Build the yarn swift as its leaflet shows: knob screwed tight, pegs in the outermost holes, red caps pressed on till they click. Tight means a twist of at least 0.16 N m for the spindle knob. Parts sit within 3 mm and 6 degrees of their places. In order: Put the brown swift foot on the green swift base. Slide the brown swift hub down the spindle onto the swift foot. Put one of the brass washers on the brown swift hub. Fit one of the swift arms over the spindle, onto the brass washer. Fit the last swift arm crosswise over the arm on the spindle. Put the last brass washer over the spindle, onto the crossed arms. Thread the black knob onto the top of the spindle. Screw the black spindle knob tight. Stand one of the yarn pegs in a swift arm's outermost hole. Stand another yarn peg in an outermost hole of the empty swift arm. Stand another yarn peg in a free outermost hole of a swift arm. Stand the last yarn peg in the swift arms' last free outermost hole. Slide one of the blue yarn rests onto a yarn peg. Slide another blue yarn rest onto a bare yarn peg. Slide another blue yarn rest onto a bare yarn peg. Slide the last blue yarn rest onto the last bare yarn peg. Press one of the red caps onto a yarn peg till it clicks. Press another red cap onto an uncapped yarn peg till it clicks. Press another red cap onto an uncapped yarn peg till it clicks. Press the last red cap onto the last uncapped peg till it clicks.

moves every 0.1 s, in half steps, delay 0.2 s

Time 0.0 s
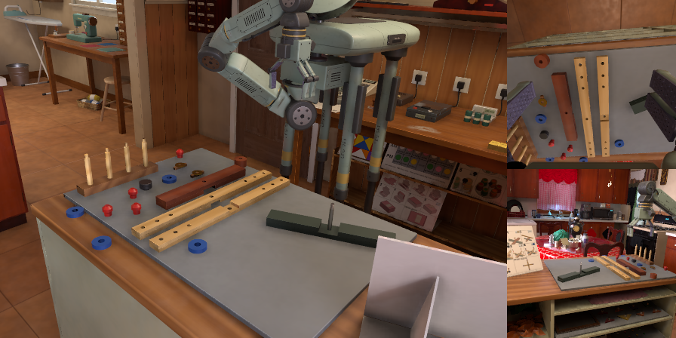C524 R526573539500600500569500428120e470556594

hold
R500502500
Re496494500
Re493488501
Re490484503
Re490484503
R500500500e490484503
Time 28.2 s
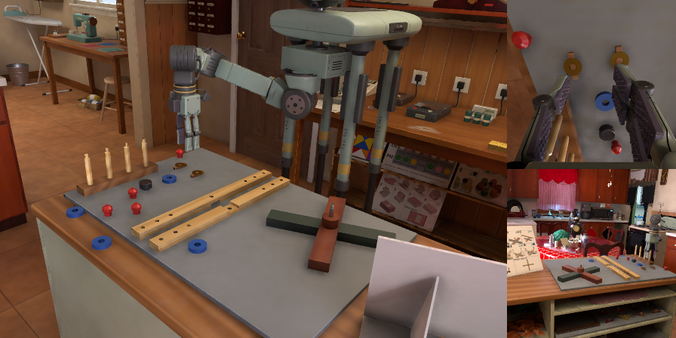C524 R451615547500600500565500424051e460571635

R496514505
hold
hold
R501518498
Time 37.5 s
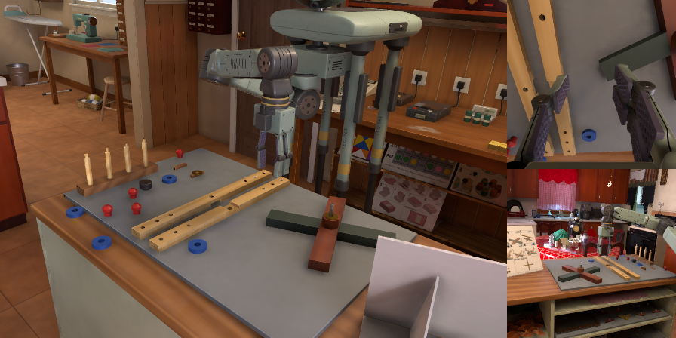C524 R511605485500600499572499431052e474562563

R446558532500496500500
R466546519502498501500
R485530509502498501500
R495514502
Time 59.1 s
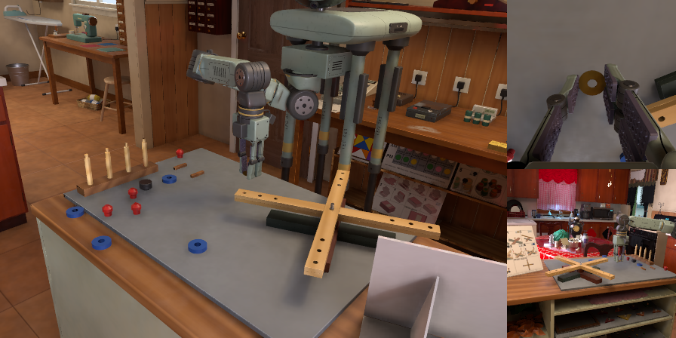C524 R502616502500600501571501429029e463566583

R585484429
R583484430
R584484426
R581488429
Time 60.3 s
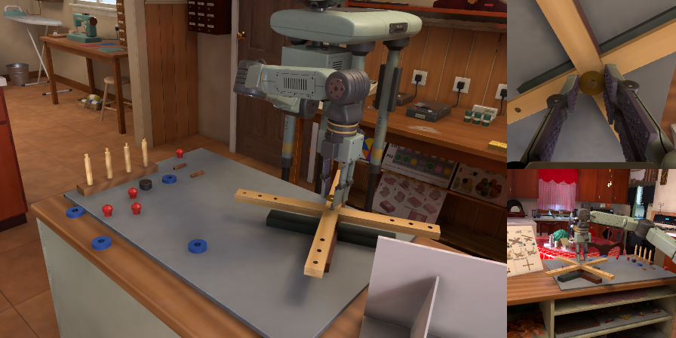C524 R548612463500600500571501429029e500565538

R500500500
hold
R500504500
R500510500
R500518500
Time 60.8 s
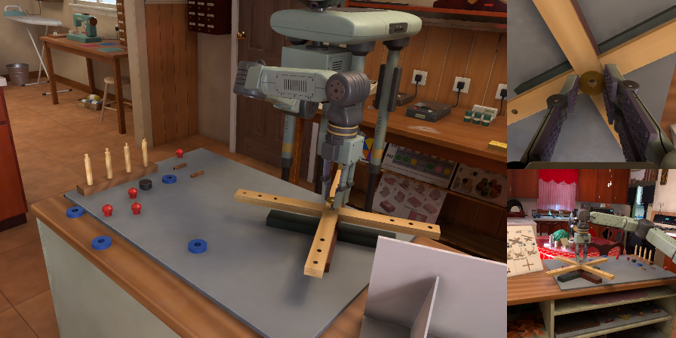C524 R548612463500600500571500429029e500565538

R500522500
R500518500
R500510500
hold
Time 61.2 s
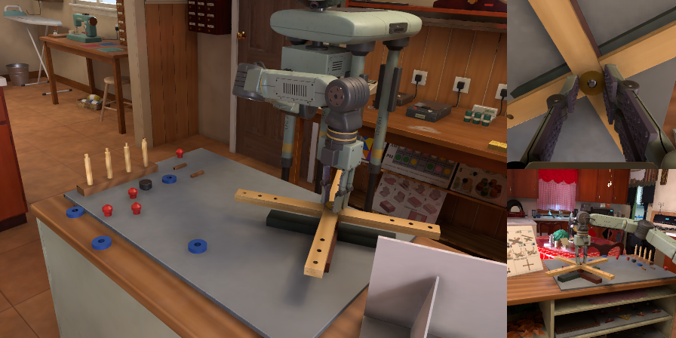C524 R548616463500600500571500429029e500567538

hold
R499504497
hold
R498504495
hold
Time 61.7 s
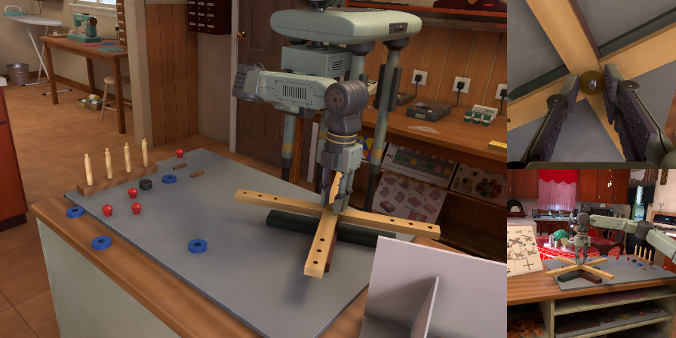C524 R548617463500600500571500429029e499567537

R500504500
R500504504
hold
hold
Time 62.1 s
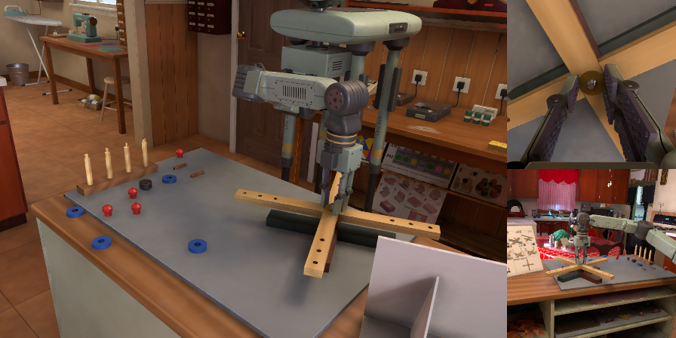C524 R548617462500600500571500429029e499567537

R500502500
hold
hold
R497504501
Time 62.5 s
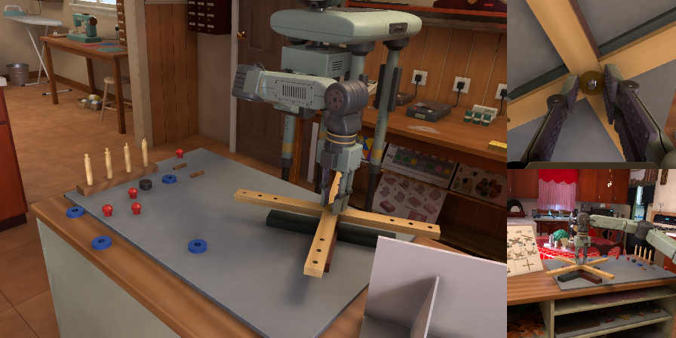C524 R548617462500600500571500429029e499567538

R495504502
R497504501
R503504499
R505504498
R506504496
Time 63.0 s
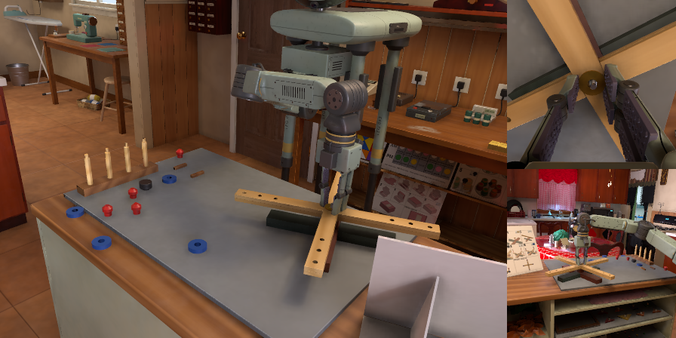C524 R548617463500600500571500429029e499567538

R503504497
R500502500
R497502501
hold
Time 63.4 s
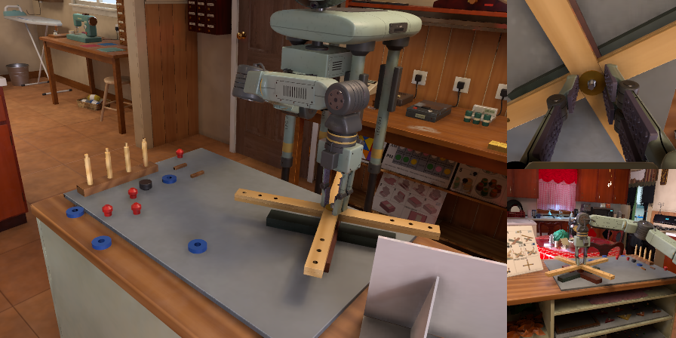C524 R548617462500600500571500429029e500567537

hold
R498502504
R498504506
R499504502
R502504496
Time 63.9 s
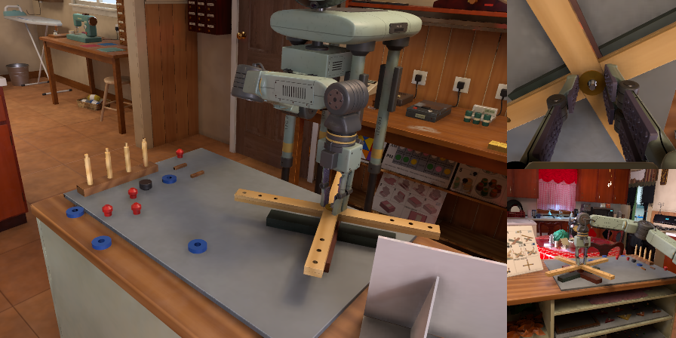C524 R548617463500600500571500429029e499567538

R503504493
R503504493
R502504496
R499502502
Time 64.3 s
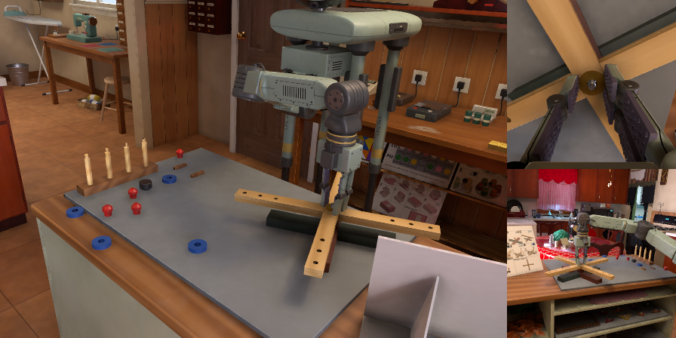C524 R548617462500600500571500429029e499567537

hold
hold
R502502501
R505502504
R502502501
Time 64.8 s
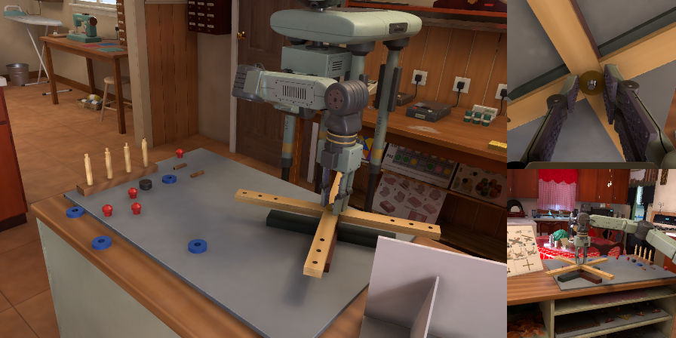C524 R548617462500600500571500429029e499567537

R496502498
R493502497
R493502497
R498502499
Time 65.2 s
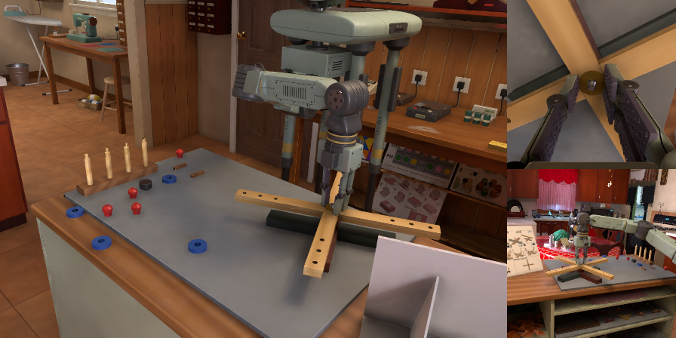C524 R548617463500600500571500429029e499567537

R502502501
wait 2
R503502503
R502502505
hold
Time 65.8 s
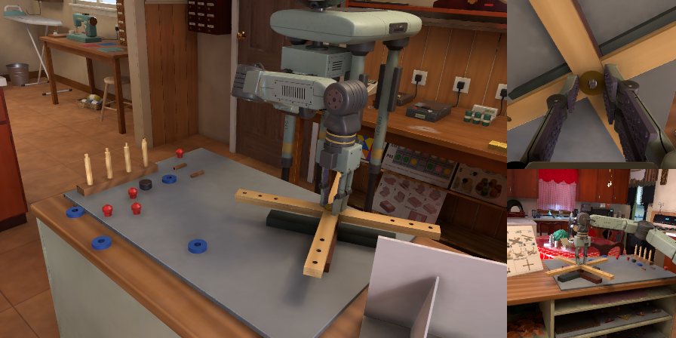C524 R548617462500600500570500429029e499567538

R502502496
R501502492
R501502492
R501502498
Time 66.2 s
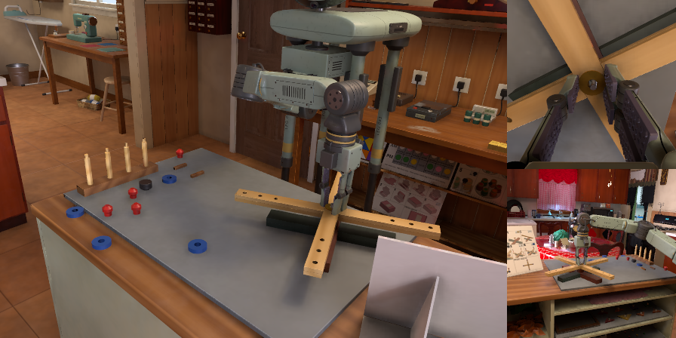C524 R548617463500600500571500429029e499567538

R499502502
hold
hold
R497502501
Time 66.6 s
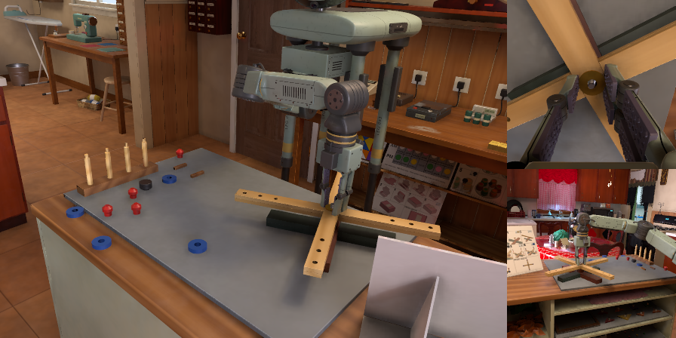C524 R548617462500600500571500429029e499567537

R495502502
R497502501
R502502501
R506502500
R509502499
R504502500
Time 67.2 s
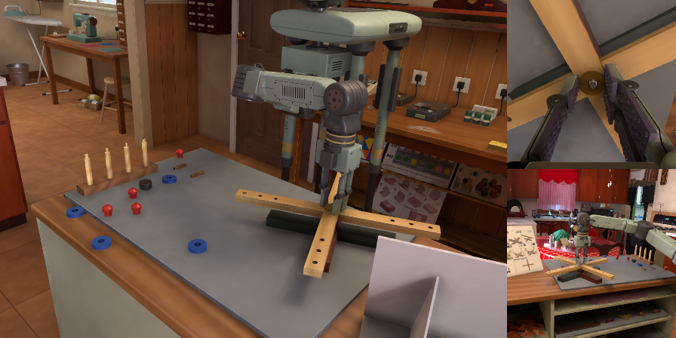C524 R548617462500600500571500429029e499567538

R498502499
hold
hold
R497500501
R497498501
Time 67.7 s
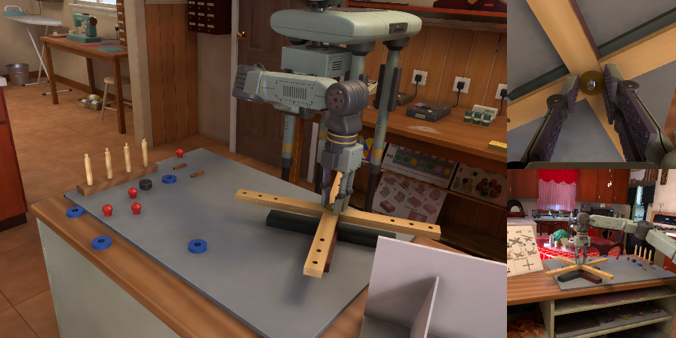C524 R549617462500600500571500429029e499567537

hold
R500500500
hold
hold
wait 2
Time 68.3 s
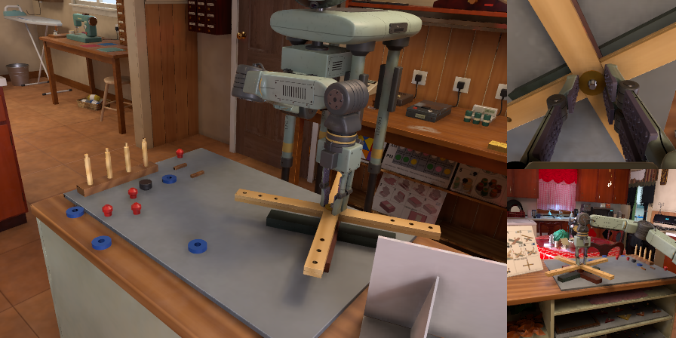C524 R548617463500600500571500429029e499567538

R503500499500500500516
hold
R500500500
hold
hold
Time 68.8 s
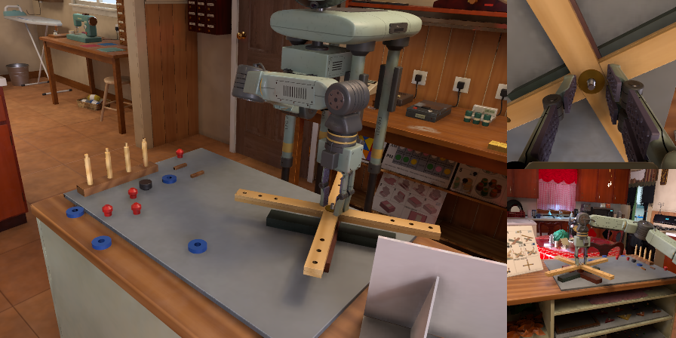C524 R548617462500600500571500429040e499567537

hold
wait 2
R497486501
R491472505500500500509
R474464511
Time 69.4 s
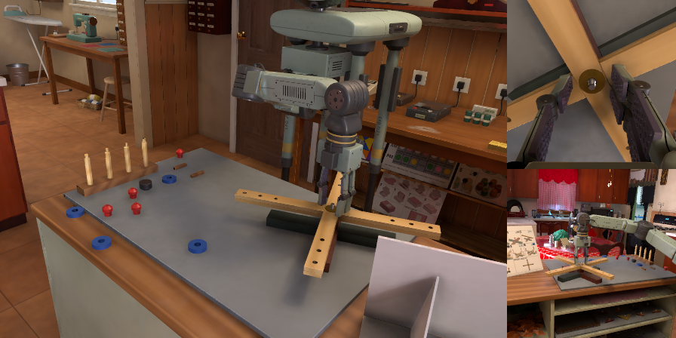C524 R548617463500600500571500429045e499567537

R454464518500502500500e473474528
R433470527500506500500
R418476536500508500500
R408480540500506500500
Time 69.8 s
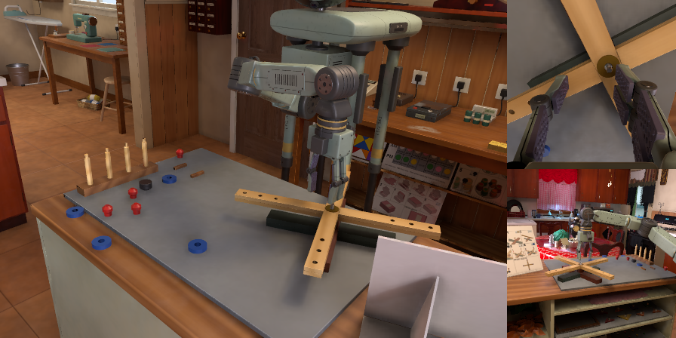C524 R541609466500600500570500428054e496563541

R404486541500506500500
R402490540502508501500
R404494541502508501500
R402494540502508501500
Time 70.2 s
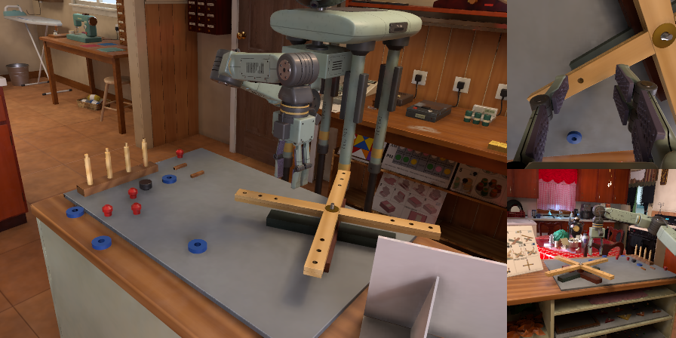C524 R521605474500600499566499425054e483561553

R401498542502508501500
R401500542500506500500
R404502541500506500500
R404504539502508501500
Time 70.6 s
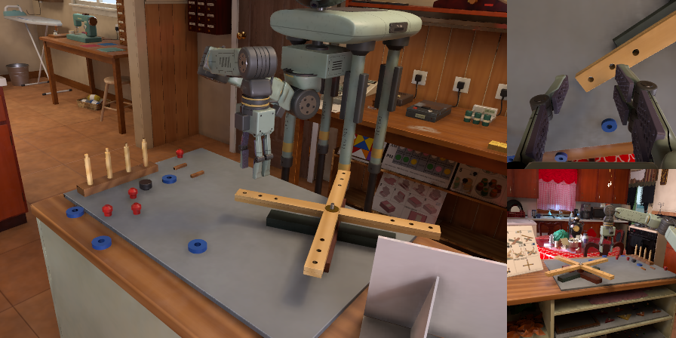C524 R499604483500600499561500421054e473561566

R402506540502508501500
R401510542500508500500
R401512542500508500500
R401514542502508501500
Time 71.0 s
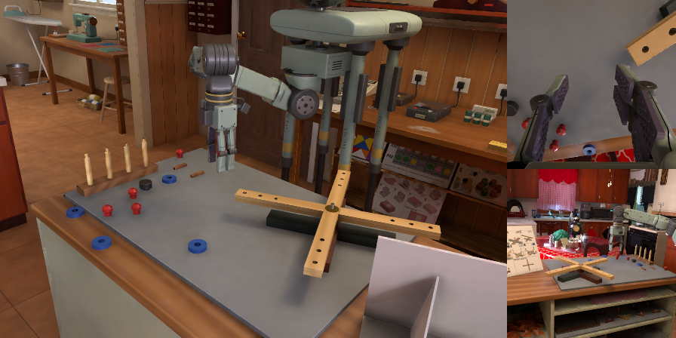C524 R478605492500600500557500418054e466563578

R401516542502508501500e485506542
R404518541500506500500
R404518541499506502500
R406524540499508502500
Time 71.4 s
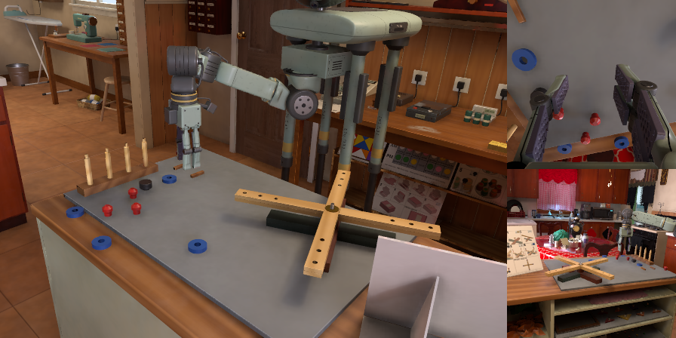C524 R456609501500600500552500415054e461565589

R409528538500508500500
R419530534502506501500
R437532526501506503500
R462530515
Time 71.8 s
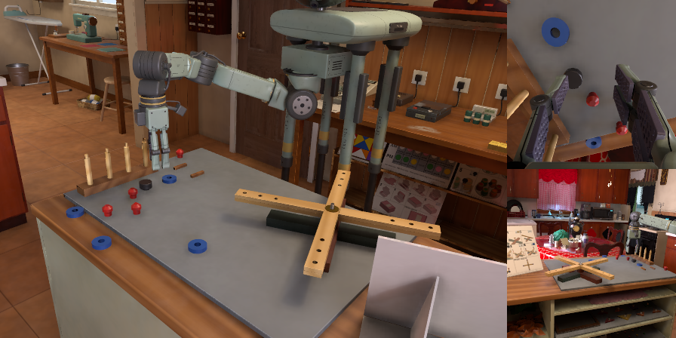C524 R435614510501600500547499412054e458569596

R482524508
R495512502500500500500
hold
R500500500
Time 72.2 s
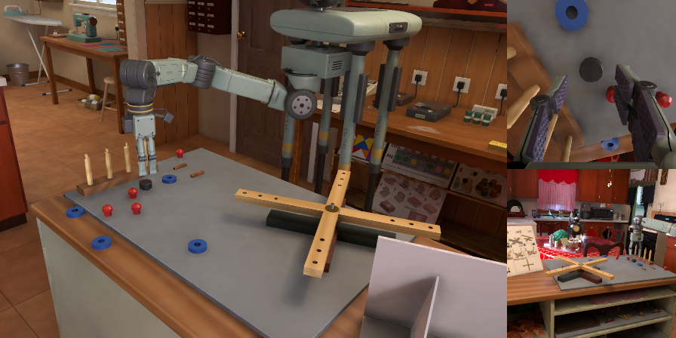C524 R428620513500600500546500411054e457573598

hold
R500502500
R500518500
R498536499
R498548499
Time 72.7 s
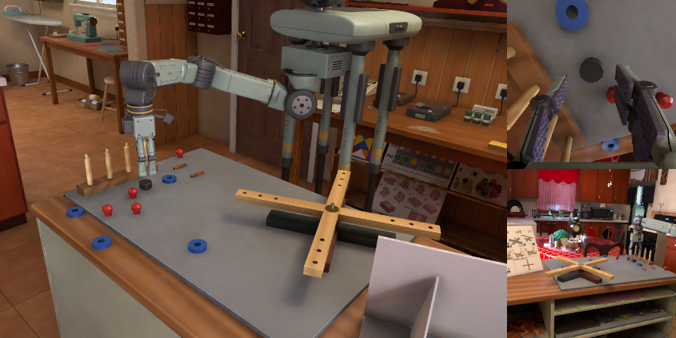C524 R428620513500600500546500411054e457573598

R500548500
R503534499
R500518500
R500508500
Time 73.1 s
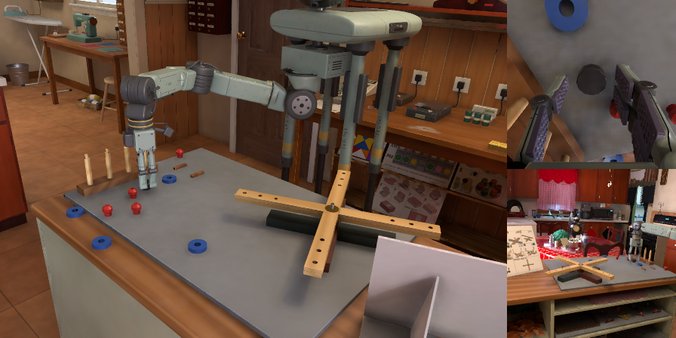C524 R428630513500600500546500411054e456578599

hold
hold
R500500500500500500460
R500500500500500500460
R500500500500500500460
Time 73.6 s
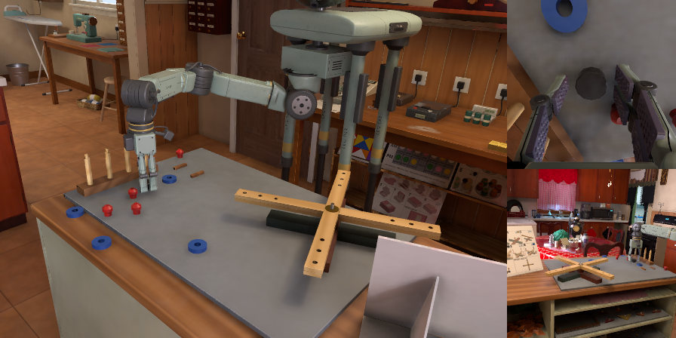C524 R428632513500600500546500411054e455579599

R500500500500500500460
R500500500500500500460
R500500500500500500465
hold
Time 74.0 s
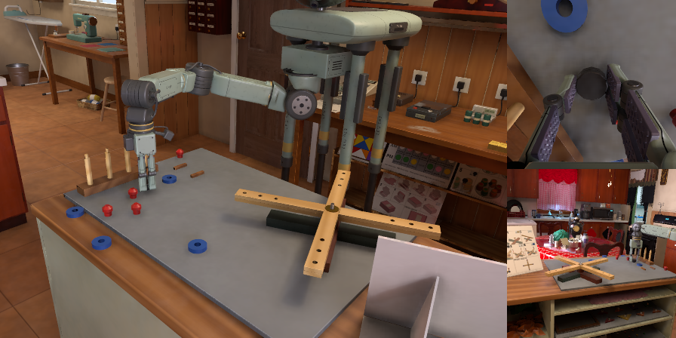C524 R428632513500600500546500411035e455579599

hold
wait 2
R503484499
R510468496
R526460489500494500500
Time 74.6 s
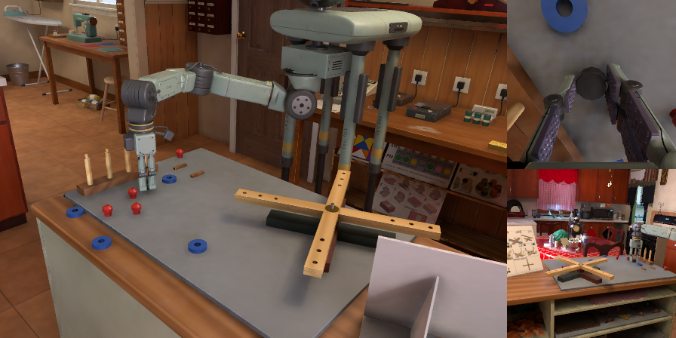C524 R428632513500600500546500411034e455579599

R544456481500486500500
R565454473500480500500
R581458466500478500500
R591462462500476500500
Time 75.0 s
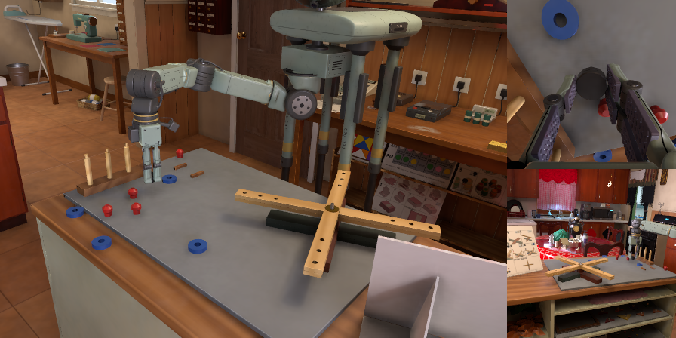C524 R434624511500600500550500413034e456575598

R596466459501474498500
R595470459501474498500
R592472460501476498500
R594474460500476500500
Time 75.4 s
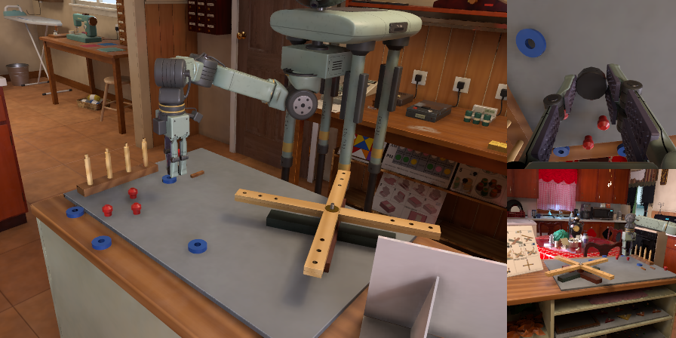C524 R453615503499600500565500424034e459570592

R596476459500474500500
R598478460500474500500
R596480459501474498500
R597482458499474497500
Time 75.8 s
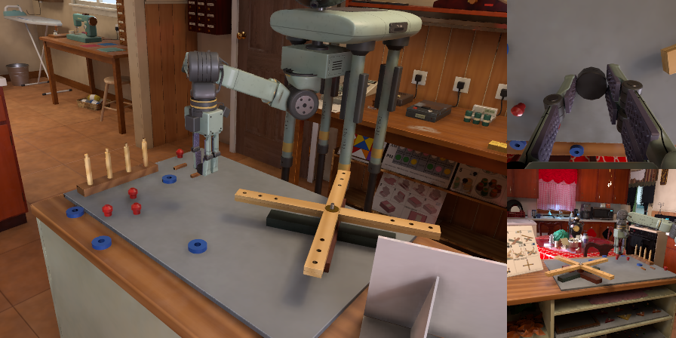C524 R473609494499600500578501438034e463567581

R596486459498476499500
R598488460500476500500
R599490458500474500500
R597492458498474499500
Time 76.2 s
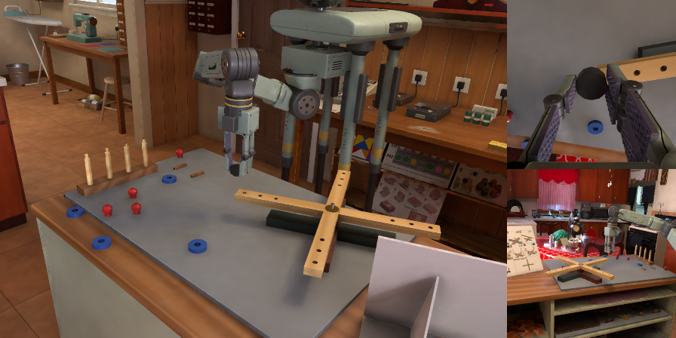C524 R495606485500600500589500454034e470565569

R597494458498474499500
R599496458500476500500e558490442
R601498459500476500500e563494441
R596502459498474499500
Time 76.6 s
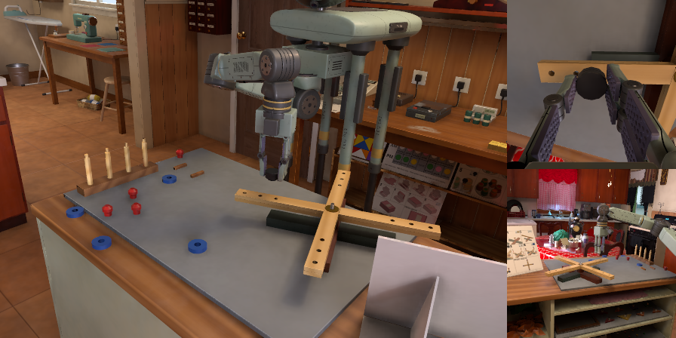C524 R516604476500600500596500472034e480564555

R592506460498476499500
R583514465498478499500
R567520473498482499500
R539520484498490499500
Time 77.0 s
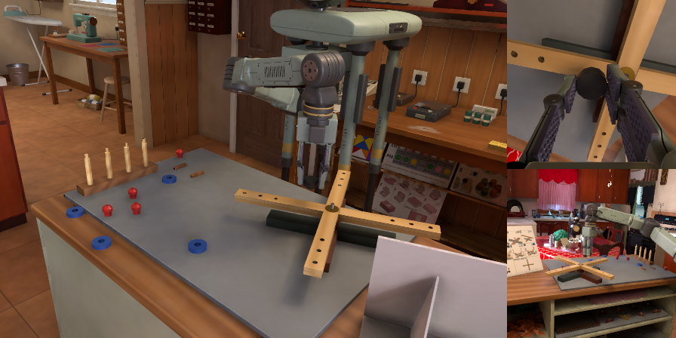C524 R538604466500600500600500491034e494564542

R519518490500496500500
R506512496500498500500
R503506499
hold
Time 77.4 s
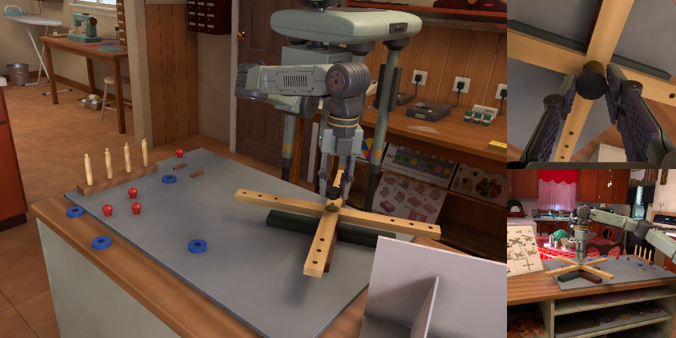C524 R548608462500600500600500500034e501567537

hold
R499504502
R499510502
R500516500
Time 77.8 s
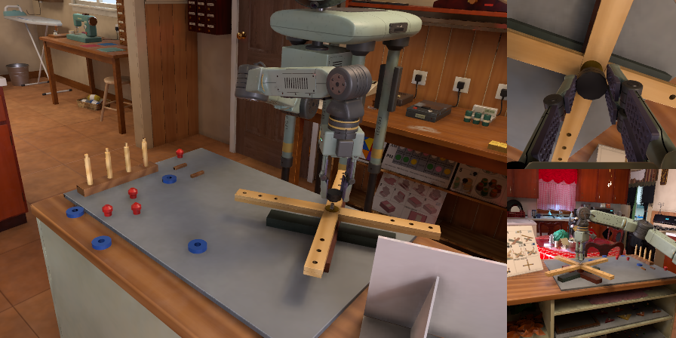C524 R548609462500600500600500500034e501567537

R500518500
R500514500
R500508500
R500504500
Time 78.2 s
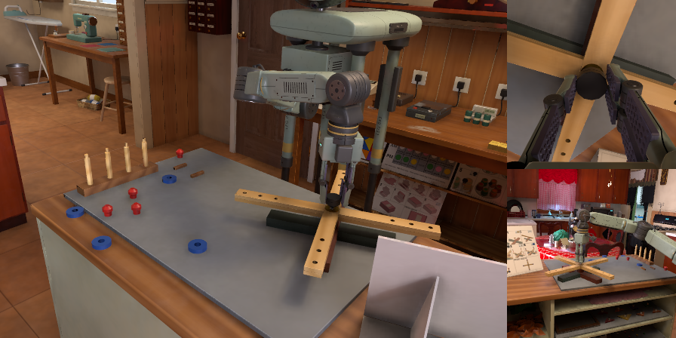C524 R548612462500600500600500500034e500568537

hold
hold
R499502497500516500500
R499502497500542500500
R499504497500568500500
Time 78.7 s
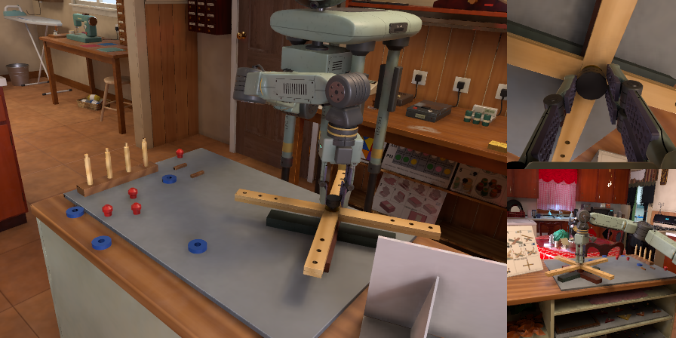C524 R548613462500600500600500499034e500569537

R498504499498584499500
R498504499498592499500
R499504497500590500500
R499504497500592500500
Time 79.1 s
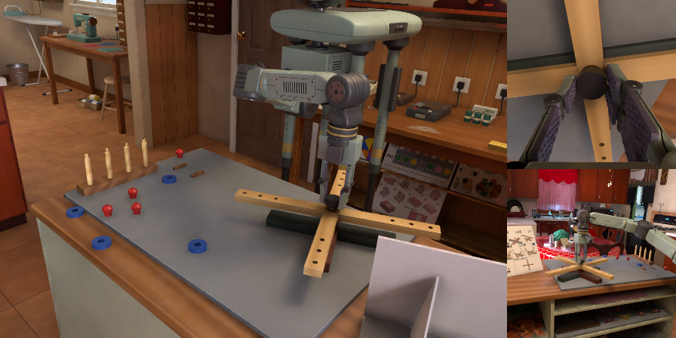C524 R548613462500600500586500449034e500567537

R499504497500594500500
R499504497500594500500
R499504497500592500500
R499504497500592500500
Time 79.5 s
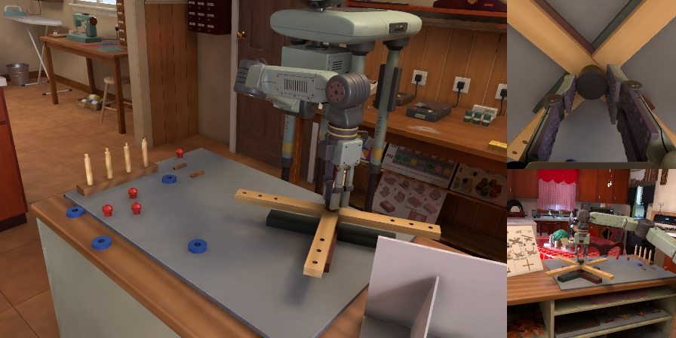C524 R548613462500600500534500406034e501564538

R499502497500592500500
R499504497500592500500
R499504497500594500500
R499502497500592500500
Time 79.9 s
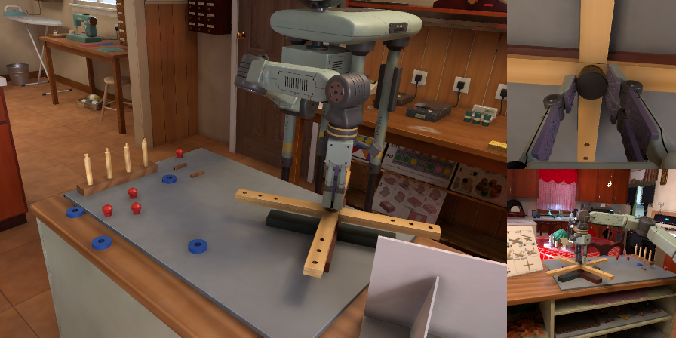C524 R548613462500600500465500406034e501561539

R499504497500594500500
R499504497500592500500
R499504497500592500500
R499504497500592500500
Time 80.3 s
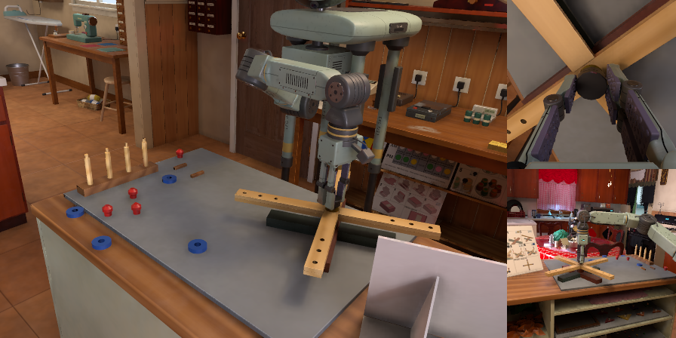C524 R548613462500600500413500450034e503558540

R499504497500594500500
R499504497500592500500
R499504497500592500500
R499502497500592500500
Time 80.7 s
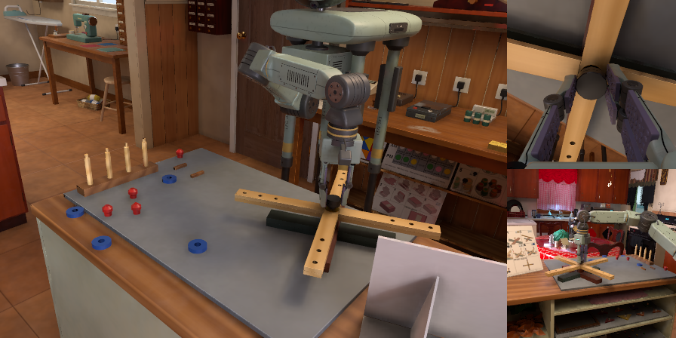C524 R548613462500600500401500516034e504555541

R499504497500594500500
R498504499499594502500
R499504497499592502500
R499504497500592500500
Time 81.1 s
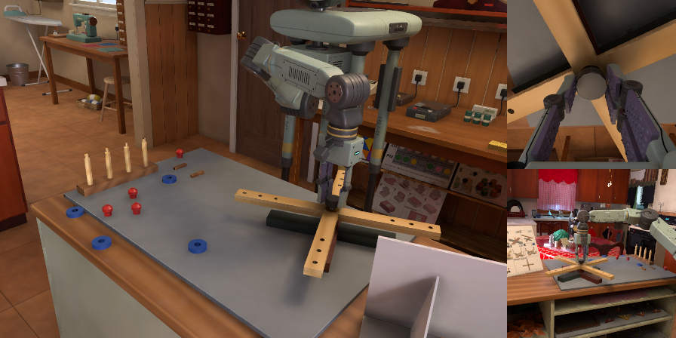C524 R548613462500600500435500576034e506551542

R499502497500592500500
R498502499500590500500
R498504499500584500500
R498504499500568500514
